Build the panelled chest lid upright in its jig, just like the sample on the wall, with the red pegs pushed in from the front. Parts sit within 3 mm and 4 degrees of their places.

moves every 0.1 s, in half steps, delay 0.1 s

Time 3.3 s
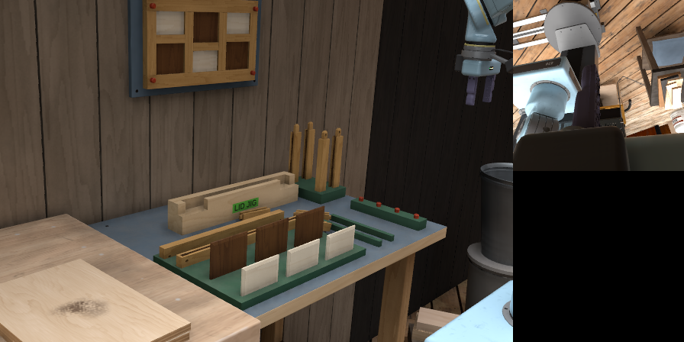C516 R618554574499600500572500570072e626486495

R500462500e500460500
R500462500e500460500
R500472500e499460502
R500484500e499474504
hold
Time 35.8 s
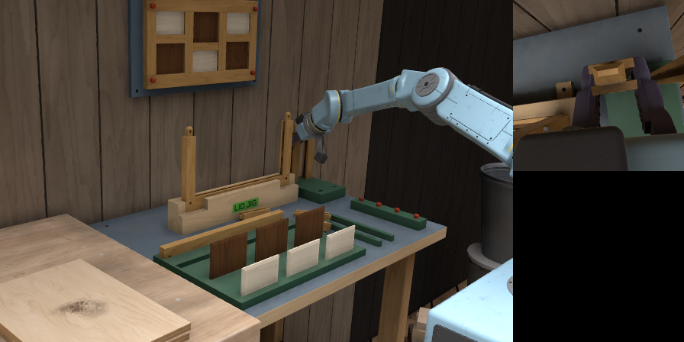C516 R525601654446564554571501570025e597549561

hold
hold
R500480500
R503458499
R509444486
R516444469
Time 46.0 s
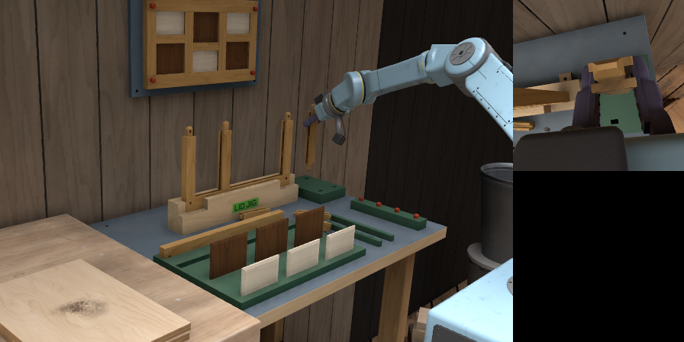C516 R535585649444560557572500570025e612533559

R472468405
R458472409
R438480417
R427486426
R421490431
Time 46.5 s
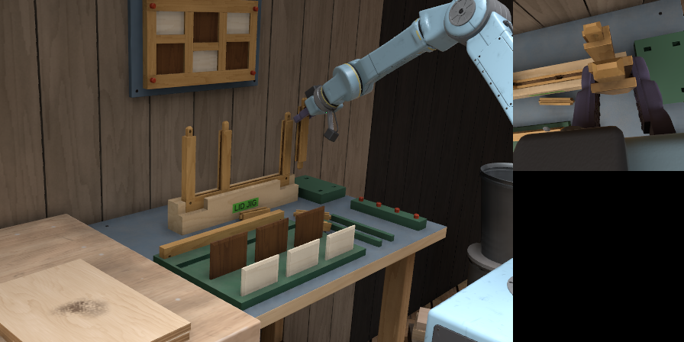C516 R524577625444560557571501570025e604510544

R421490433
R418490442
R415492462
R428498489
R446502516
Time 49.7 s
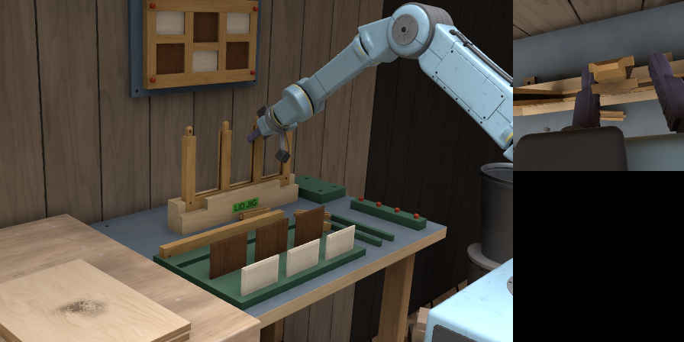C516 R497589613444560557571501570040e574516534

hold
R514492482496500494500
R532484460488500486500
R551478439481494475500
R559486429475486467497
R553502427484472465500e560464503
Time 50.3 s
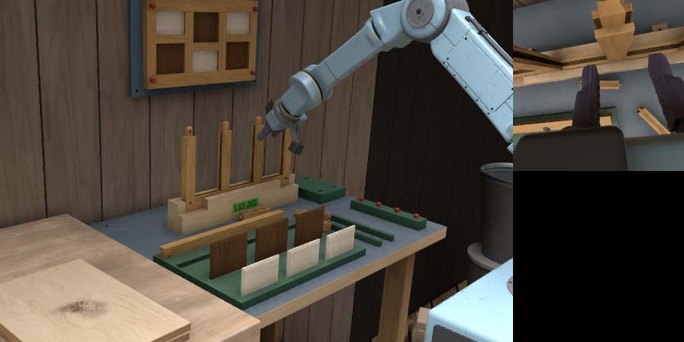C516 R505585603451573548569499572040e579508531

R538520433495458469494
R531530436501452471500
R527528442502450473500
R527528443504450476500
R528530446504450476496
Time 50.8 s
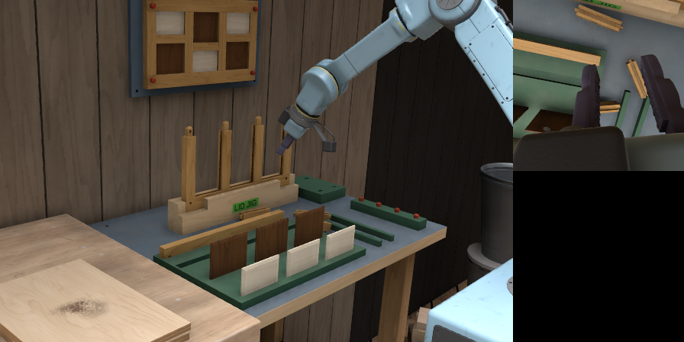C516 R515591586459587529533485593034e592502532

R527530443504450476500
R526528445504450474500
R527528448504452474500
R528528446504452476495
R528528446502452475500
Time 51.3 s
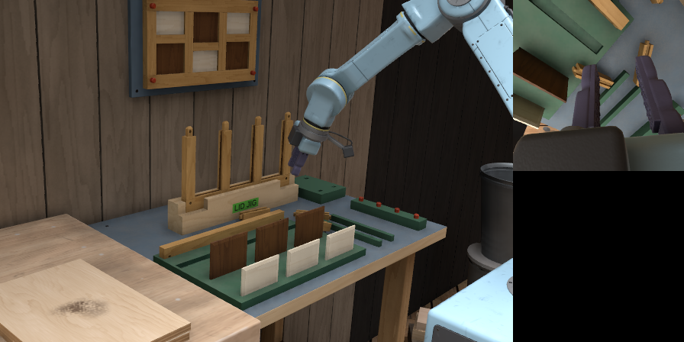C516 R523599571470594516483479596028e596501534

R528528444502450473500
R528528444504452476500
R528526446505454478497
R524522457504462480500
R519516468502474486500
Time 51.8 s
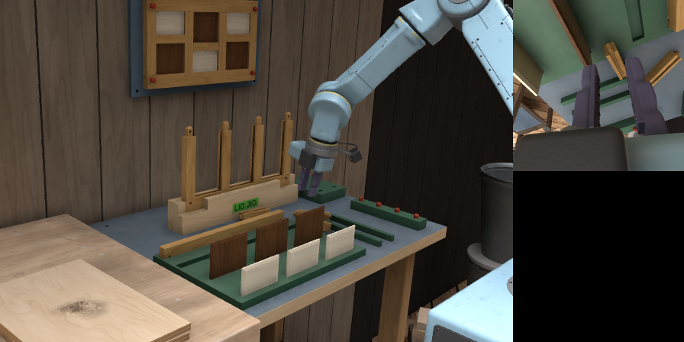C516 R531606556486599510438484577022e595500532

R510508482501486492500
hold
hold
R497524501500502500496
R497544501500502500494
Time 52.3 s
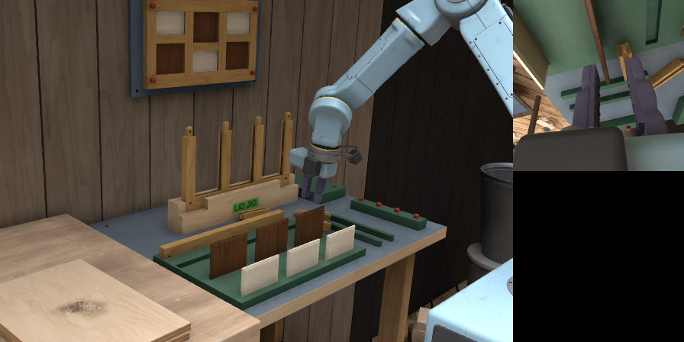C516 R533608553491599509430487571022e594500531

R495540503500500500500
R497520503
hold
hold
R500500500500500500484
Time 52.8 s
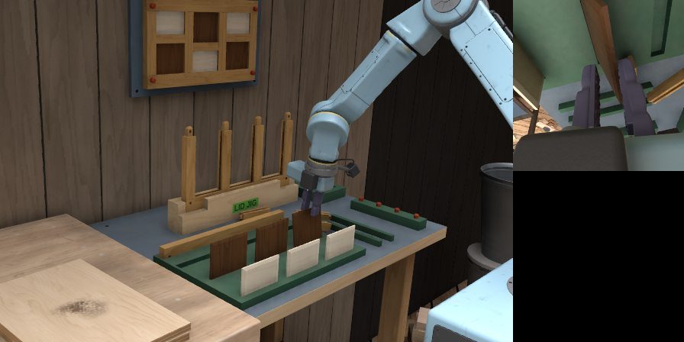C516 R532615553491599509431487571016e590504533

hold
hold
hold
hold
hold
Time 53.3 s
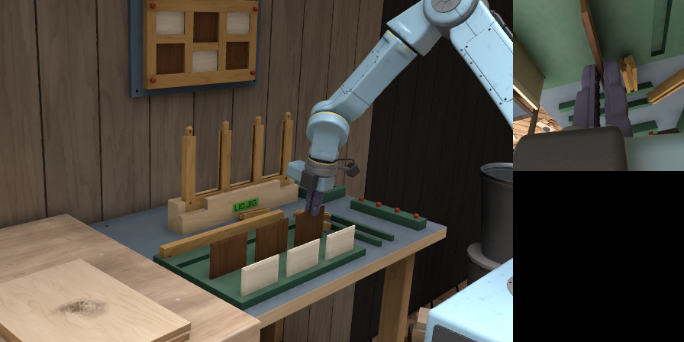C516 R532615553491599509431487571005e590504533

R500478500e515492499
R501454503
R506428513503500503500
R510414522503500503500
R514406530503500503500
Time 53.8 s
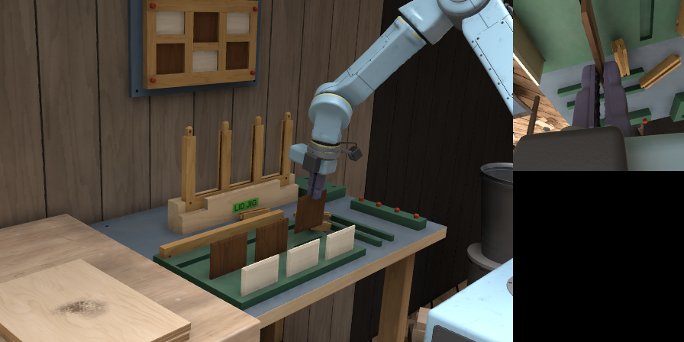C516 R533604555490599511431485571005e595500531

R514404536504500506500
R509410545504500506500
R500416559504500506500
R492426571504500506500
R485434579507500504500
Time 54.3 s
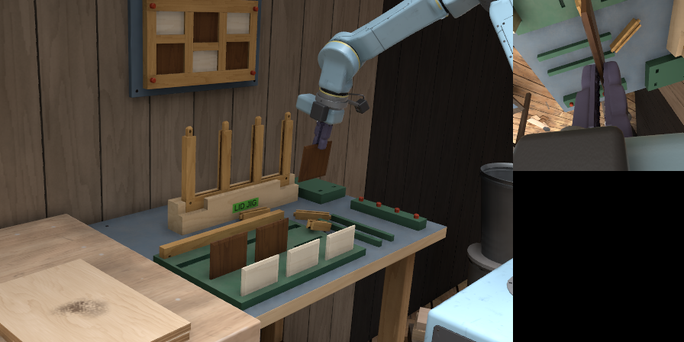C516 R535579568485598515432479570005e606491526

R479442586507500504500
R476450589506500506500
R475452591506500506500
R473456590506500506500
R471458591506500506500
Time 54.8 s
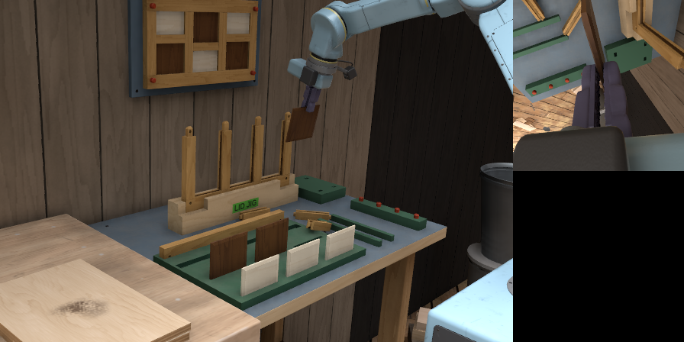C516 R529563591480596520433472568005e604498533

R471460591506500506500
R473468577504500506500
R475476564505500504500
R476482555505502504500
R475492545
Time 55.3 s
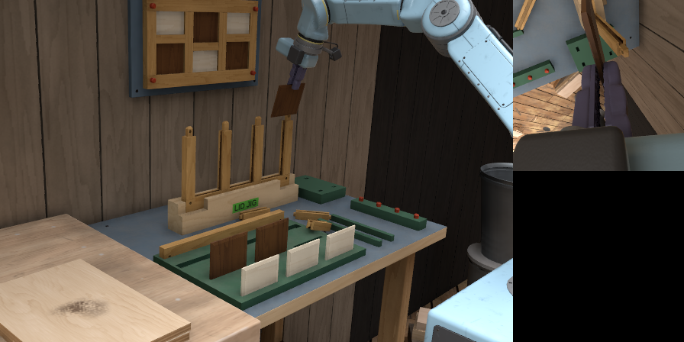C516 R521554613475594524434465567005e592512542

R476502534
R479506525
R487506513
hold
hold
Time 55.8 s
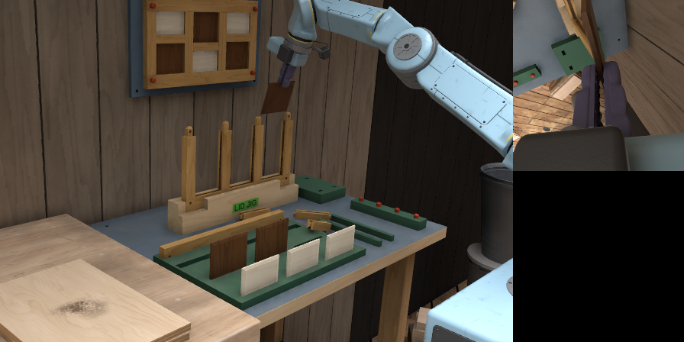C516 R516555619474593525435464567005e578529545

hold
R498514499500498500500
R498528499498498499500
R500528500
R497526501497500497500
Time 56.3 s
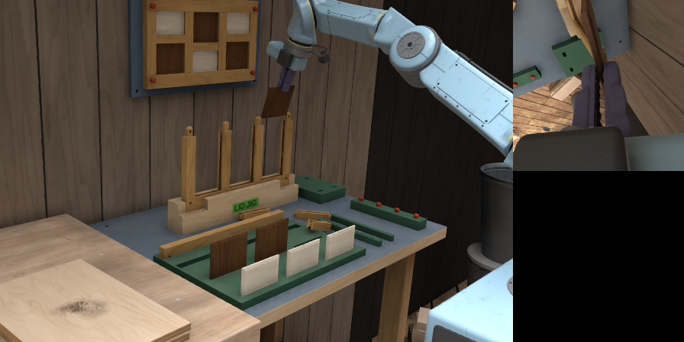C516 R516559619475594524434465567005e579528545

R499520502
R494520504
R493512510503500503500
R484506516508500509500
R479500519511500512500
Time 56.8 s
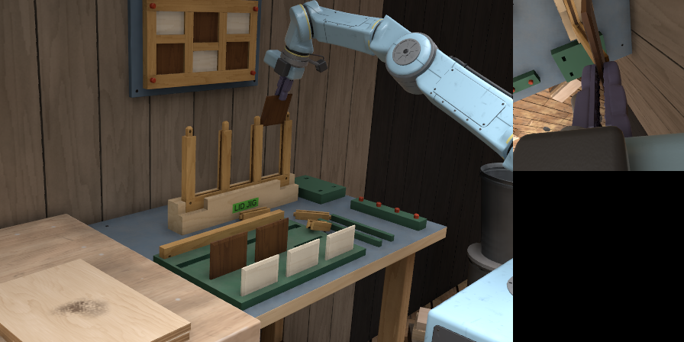C516 R514564621474593524434464566005e578532546

R479496520513500513500
R481496521511500510500
R481498521510500509500
R481500521511500510500
R481506519510500509500
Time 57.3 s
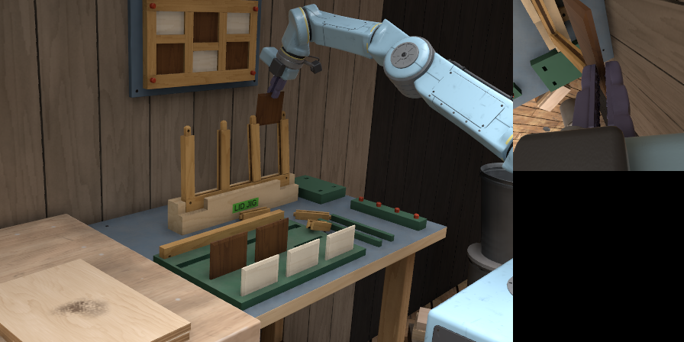C516 R510563626466588533438453563006e577534547

R490524511
R496546505497500497500
R502556501494500494500
R501564498492498493500
R505562497492500491500
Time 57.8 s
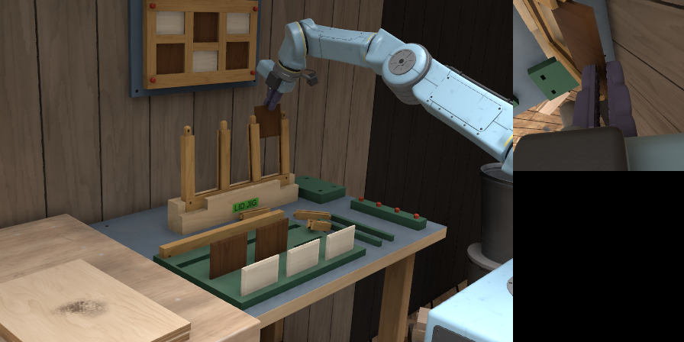C516 R508573627467589532438454564007e577537548

R503562497492500491500
R501564496494500494500
R503564499494500494500
R503562499494500494500
R501562498494500494500
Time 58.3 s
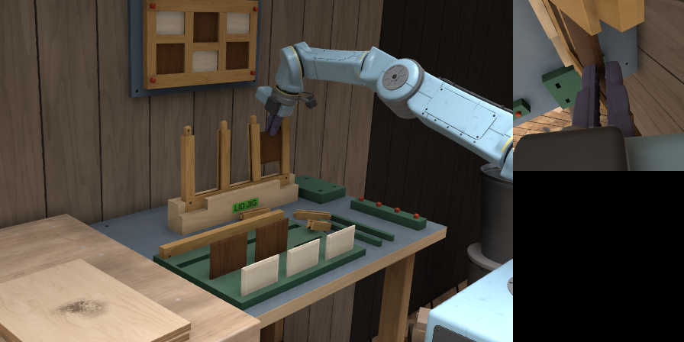C516 R510589626474593525435464567006e575545550

R503550497495500496500
R501540498497500497500
R500522500
hold
hold
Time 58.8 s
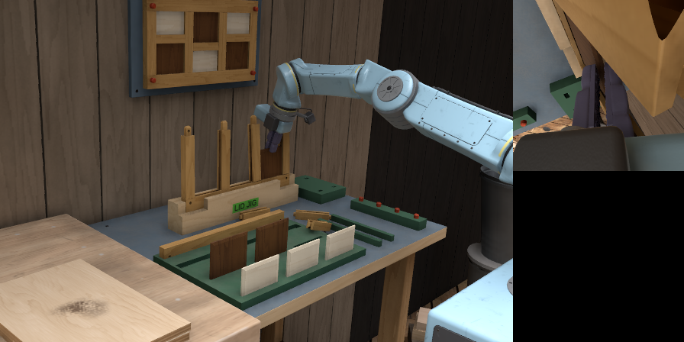C516 R511598625477595521433469568005e574550550

R499506504500500500510
R499506504500500500509
hold
hold
hold
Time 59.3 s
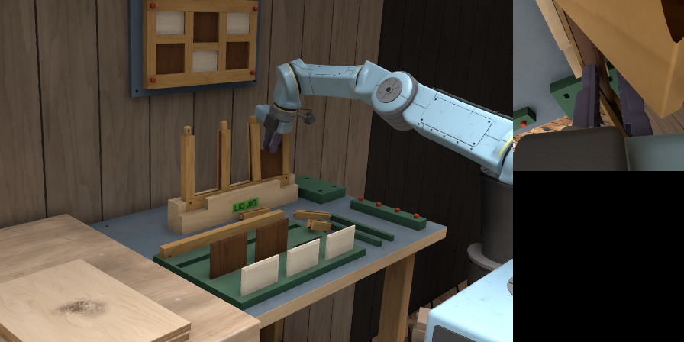C516 R511599625478595521433469568015e573551550

hold
R509486492e533460508
R519468481
R531460470
R535472463
R540476460
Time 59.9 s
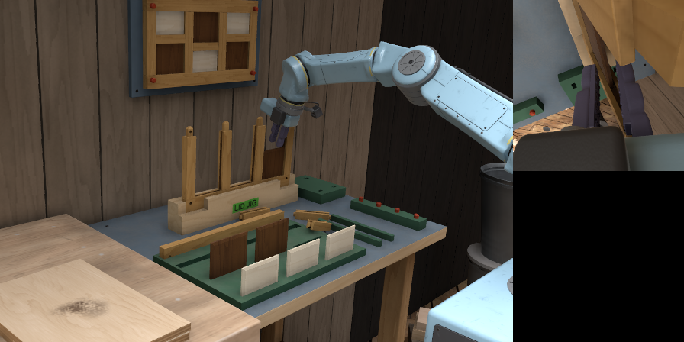C516 R515593620478595522433469568015e583538552

R545476451
R551478441
R556484430
R552498416496500499500
R543514407495500496503
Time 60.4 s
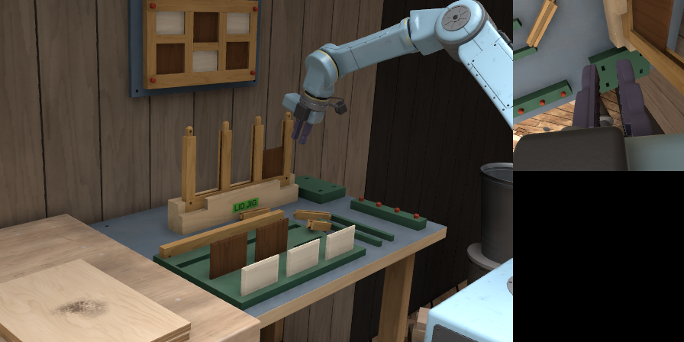C516 R529588604478595522434469568015e600515547

R531530405494498494500e524456470
R525538403494500494500e512466475
R522542404494500494500
R523540402494500494500
R523540402494500494500
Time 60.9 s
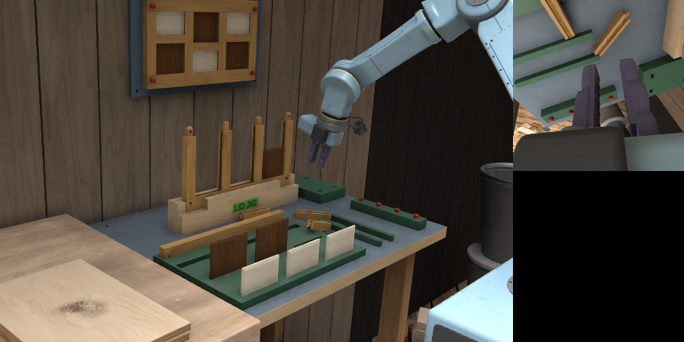C516 R538597577482597517432475569018e607502538

R525540403494500494503
R524540405494500494500
R522538404494500494500
R522538404494500494500
R522536411496500494500
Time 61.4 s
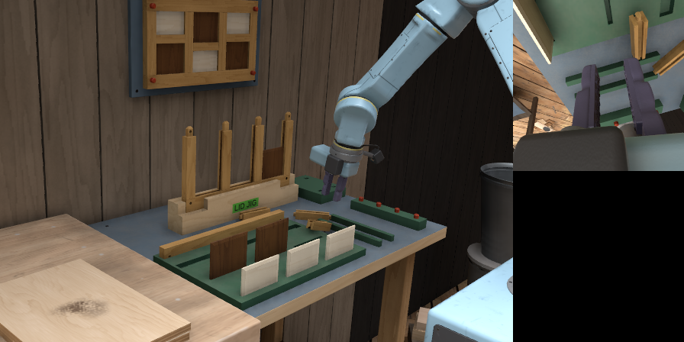C516 R544607551488599512431483570021e602495529

R518528432497500497500
R510518455497500497500
R505508478
hold
hold
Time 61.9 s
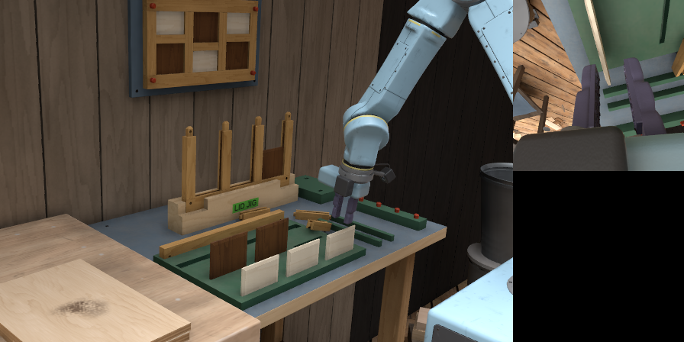C516 R548613537491599510431487571021e595493523

R499524502500500500497
R497544503500500500495
R494538504
R497518503
R499508502
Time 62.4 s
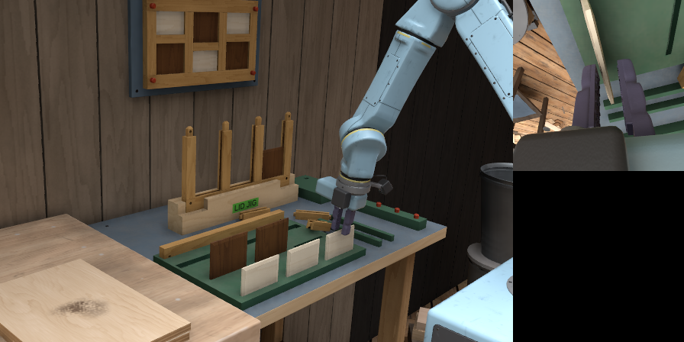C516 R547620538491599509431487571016e589497525

hold
hold
R500498500500500500484
hold
hold
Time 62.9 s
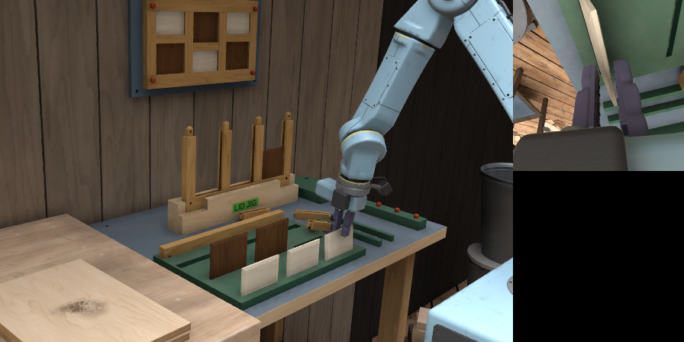C516 R547620538491599509431487571008e588497525

hold
hold
hold
hold
hold
R499478502
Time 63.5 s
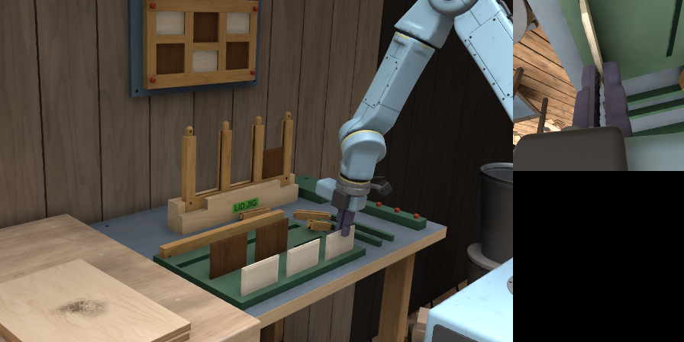C516 R547620538491599509431487571005e589497526

R496454507
R478440529503500503500
R459436550503500503500
R448436563503500503500
R449436566504500506500
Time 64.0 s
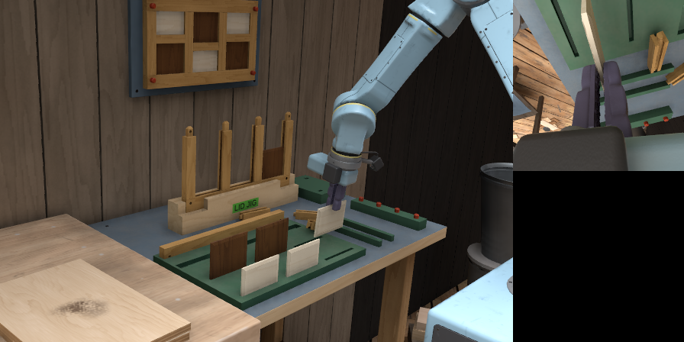C516 R541607546489599511431485571005e597494526

R447436567504500506500e513510517
R444434568504500506500e507514519
R444436568505500504500
R445436566505500504500
R444436568504500506500
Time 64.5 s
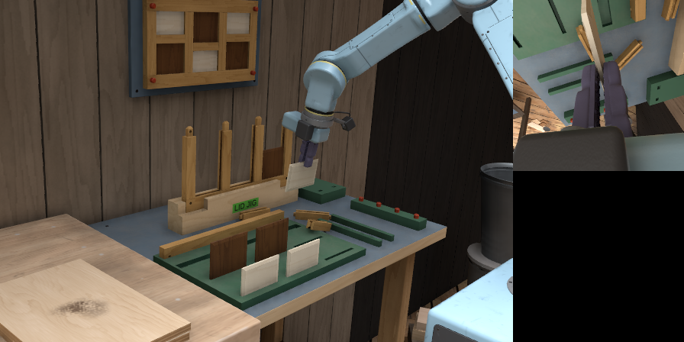C516 R526589564485598515432479570005e599497530

R448436570506500506500
R446434569507500504500
R445434566505500504500
R447438567504500506500
R447438567506500506500
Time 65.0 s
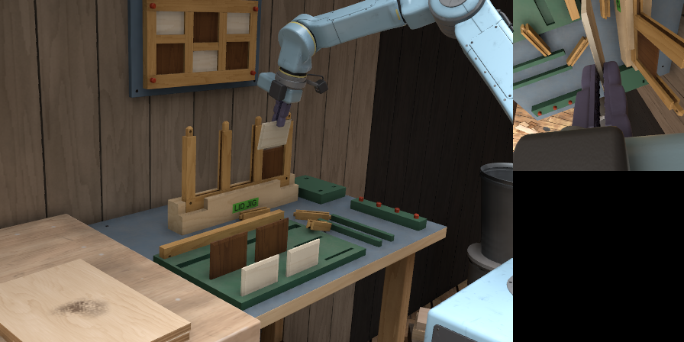C516 R511570583481596519433473569005e592503534

R452450558
R459462550503500503500
R464470547503500503500
R469484538
R469498532
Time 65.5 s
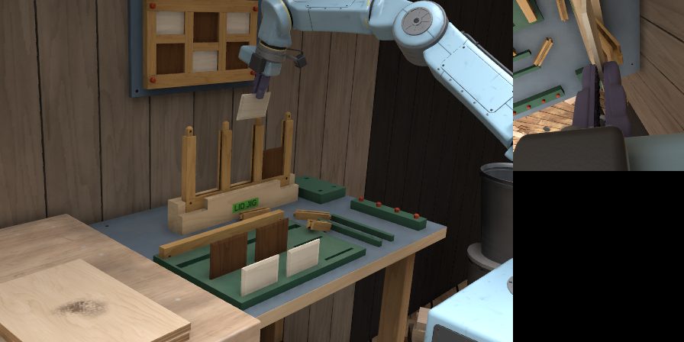C516 R499559597477595522434468568005e577517536

R476506524
R488504511
hold
hold
hold
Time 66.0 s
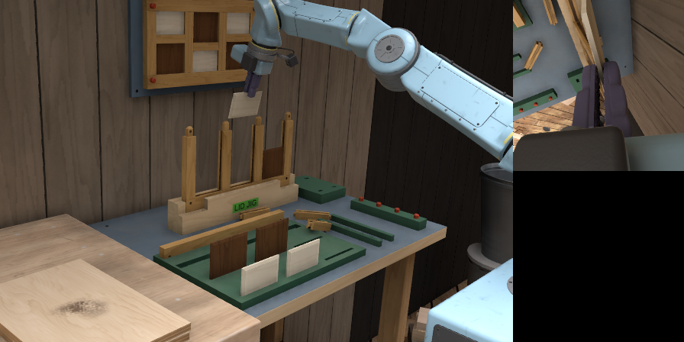C516 R495559601477595522433468568005e566529537

R498516499498500499500
R501530498497500497500
R500532500497500497500
R499524502
R497520501498500499500
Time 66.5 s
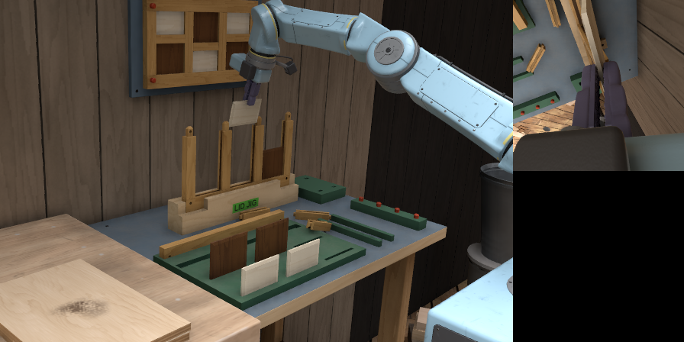C516 R495565601479596520433471568005e566530537

R497518503
R491512510503500503500
R484504516508500507500
R482500517510500509500
R482500515510500509500
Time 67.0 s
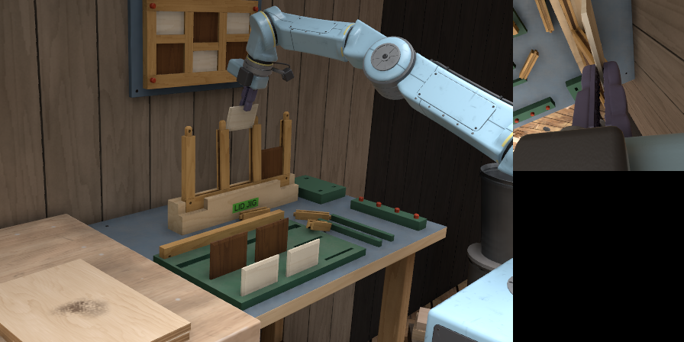C516 R492568604476594523434467567005e565534538

R485498514508500509500
R487500515508500507500
R487502515508500507500
R487506515506500506500
R490524511501500503500
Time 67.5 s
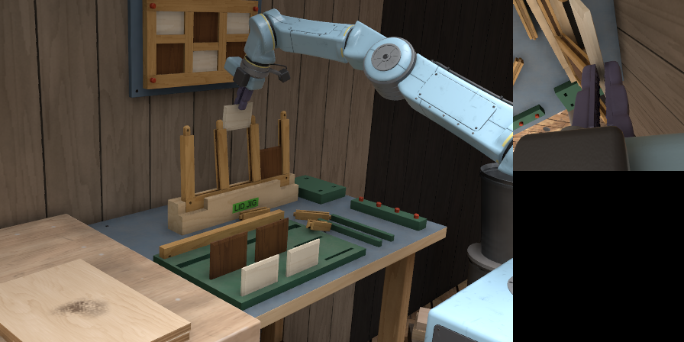C516 R490568606471591529436459565006e565534538

R496548505497500497500
R499560502496500494500
R500564500496500494500
R501566498494500494500
R503564499494500494500
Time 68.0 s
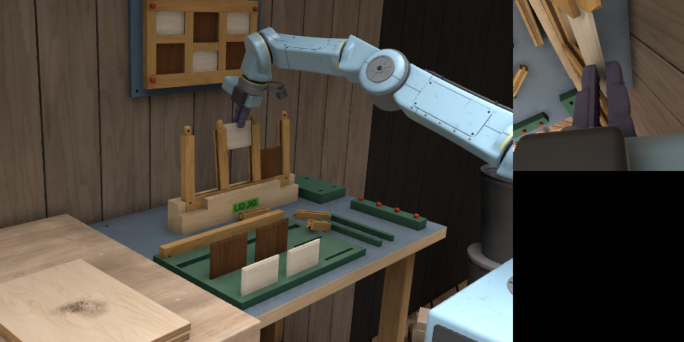C516 R490581606475594524435465567006e563540540

R503562499496500494500
R503562499496500494500
R503564499496500494500
R501564498495500496500
R503552499495500496500
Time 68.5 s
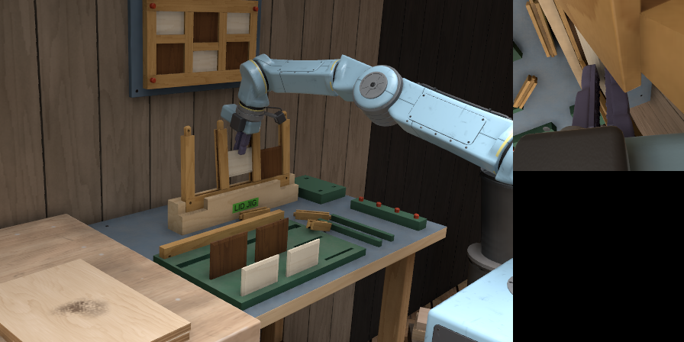C516 R491597605480596519432473569006e562548541

R502538501497500497500
R499520502
R499510502
hold
hold
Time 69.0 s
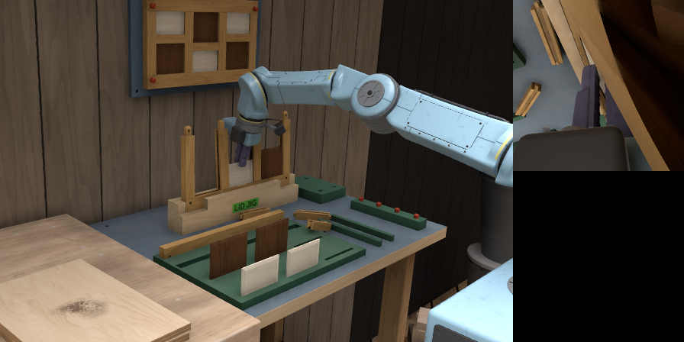C516 R491603605482597517432476569005e561552542

R497506503500500500510
R497506503500500500509
hold
hold
hold
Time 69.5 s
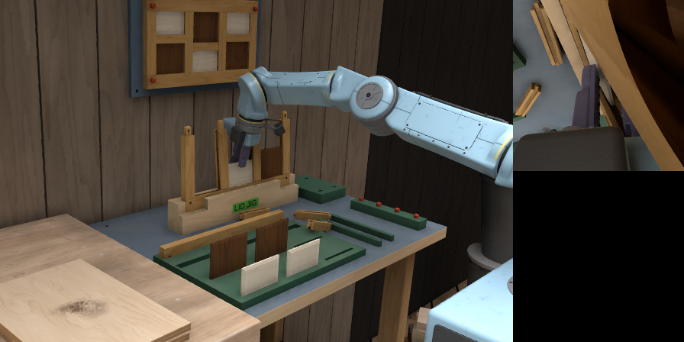C516 R491604605483597516432476569015e561553542

hold
R508486496e524466510
R517468487e543432516
R528462473
R532472464
R535476463
